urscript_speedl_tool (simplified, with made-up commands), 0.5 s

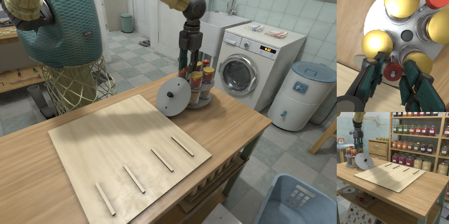R 97 365 736, 1 100 0, 77 0 -64, 36. Base. Camera 565, 2 65 76, 100 -3 0

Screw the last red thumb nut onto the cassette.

speedl(in_tool([0.000, -0.001, 0.001, 0.00, -0.01, -1.96]), a=5)
rq_move(172)
set_base([0.000, 0.000, 0.000])
